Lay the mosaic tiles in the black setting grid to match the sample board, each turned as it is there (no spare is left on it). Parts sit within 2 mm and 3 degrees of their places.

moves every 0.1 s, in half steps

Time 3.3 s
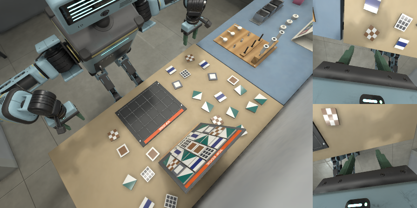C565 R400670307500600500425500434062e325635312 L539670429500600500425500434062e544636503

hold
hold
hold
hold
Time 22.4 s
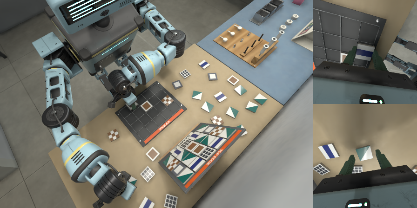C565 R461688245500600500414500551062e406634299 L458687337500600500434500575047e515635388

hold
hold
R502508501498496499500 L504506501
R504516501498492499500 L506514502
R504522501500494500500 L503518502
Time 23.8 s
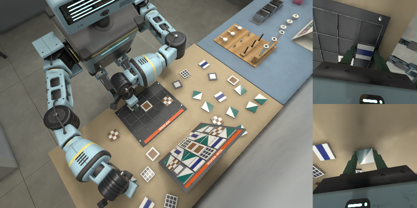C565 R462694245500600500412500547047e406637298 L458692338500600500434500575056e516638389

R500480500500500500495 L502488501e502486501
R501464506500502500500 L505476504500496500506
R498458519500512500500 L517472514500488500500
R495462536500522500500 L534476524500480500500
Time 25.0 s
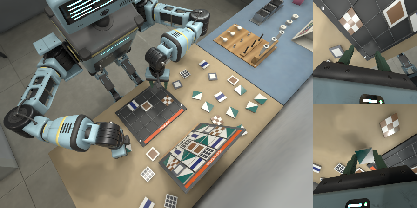C565 R456682284500600499478501598047e379627294 L497684364500600499400500508062e547633423

R484500599503566500500 L598500569502444501500
R485500600502566501500e488484503 L600502567502444501500
R486502603500566500500 L596508565500446500500
R486504603500566500500 L591510563501450498500e515504595
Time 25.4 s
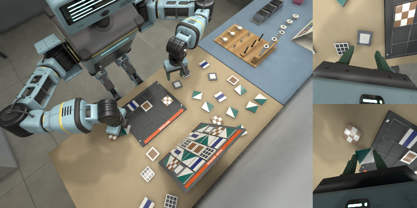C565 R453682306500600499527501596047e376625295 L519685379499600499406499467062e555636447

R485506597503562500500 L575512553501458498500e507500579
R486512590503558500500 L558514540500468500500
R488514574502550501500 L537514524500478500500
R492514559502540501500 L522510514501488498500
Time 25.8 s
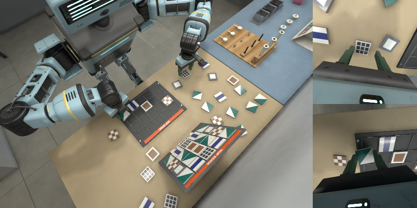C565 R449684325500600499565500576047e378622295 L532688388500600500417499444062e556637461

R496512538500526500500 L509504505501496498500
R497510520500514500500
L500500500500500500500
hold
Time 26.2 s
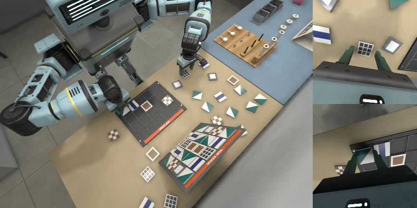C565 R449686331500600499575500567047e380622295 L533688388500600500419500442062e556637462

R500500500
hold
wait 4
R503504500 L498506499500502500500
R503510500 L498514499500504500500
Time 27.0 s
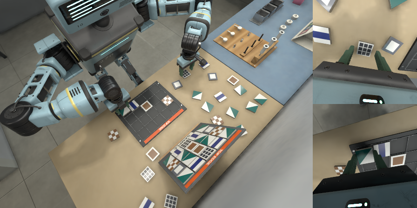C565 R449687331500600500575500567047e380623295 L533689388500600500418500443062e556637462

R503514500 L498520499
R503516500 L500522500500502500500
R503512500 L500518500
R500508500 L500512500
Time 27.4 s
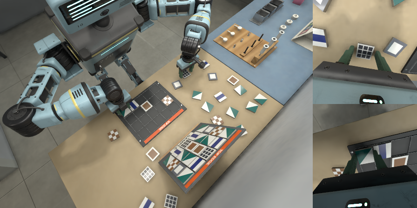C565 R450690330500600499575500567047e381624295 L533693388500600500417500444062e556639461

L500508500
R500502500501498498510 L500504500500500500481
R500502500501498498509
R500500500500500500500
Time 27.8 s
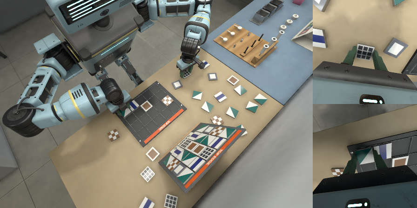C565 R449690330501600500574500567047e381625295 L533694388500600500417500444048e556639461

hold
hold
L500500500500500500495
L500496500
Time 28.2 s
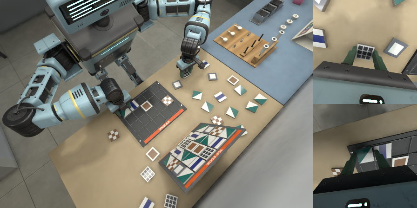C565 R449690330500600500574500567056e381625295 L533694388500600500417500444047e556639461

R500492500 L497480500
R498484499500496500506 L496464499
R496480495500486500500 L486460492
R496482489500472500500e490490503 L474464482500498500500
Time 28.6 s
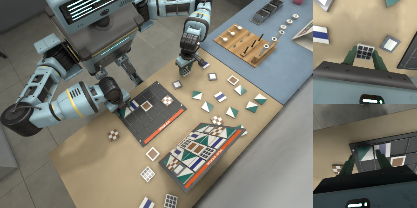C565 R449687330500600500569500573062e380624295 L531687387500600500417500444047e556637460

R495486481500454500500e484494501 L456470468500496500500e500478454
R491490475500440500500e480504500 L442476460
R489494471500430500500e480508500 L432486454502496501500
R491498470500424500500e480508500 L428494452
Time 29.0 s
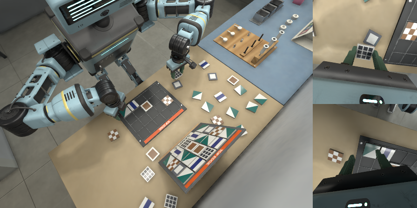C565 R447685325500600500535500594062e376624295 L519683379500600500419500442047e555633447

R491500470500422500500e480508500 L427498451500496500500
R489500471500422500500 L427500451497496500500
R488500470500422500500 L425500449499496502500
R489500469500422500500 L427500451500496500500
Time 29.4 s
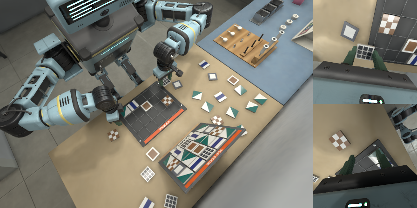C565 R445685318500600500469500595062e371626295 L501683367500600501421500439047e550632430

R491500470499422502500 L427500451500496500500
R489500471498422499500e483506502 L427500451499496502500
R491500470500422500500e480500502 L428502452499496502500e454494429
R491500470500422500500 L427502454498496499500e450490431
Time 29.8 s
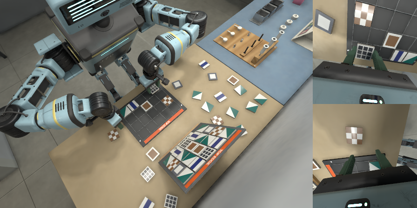C565 R443685311500600500421500561062e367628295 L485683357500600501423500436047e541631413

R489500469500420500500 L430506453498496499500e448496434
R488502470500422500500 L436512458499496502500e452500445
R489500471500422500500 L449514465e459506455
R491500470498422499500 L460512474500498500500
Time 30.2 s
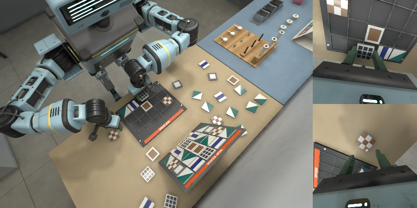C565 R440685304500600501400500506062e363630295 L472686348500600501425500434047e530631400

R491504473498426499500 L475510483500498500500
R492506474499432502500e492500501 L489506491
R493510479499444502500 L497504498
R495510484500456500500
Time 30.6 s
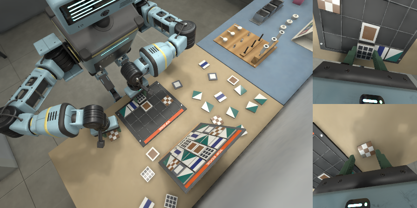C565 R439687299500600500408500460062e361631295 L470686346500600500425500434047e527631397

R496508489500472500500
R498504493500486500500
R498502499500494500500 L500500500
hold
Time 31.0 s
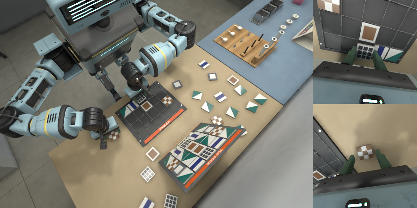C565 R438688298500600500413500450062e360632296 L470687346500600500425500434047e527632397

hold
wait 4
R501508498 L500506500
R501516498500498500500 L500512500
R501522498500496500500 L500516500
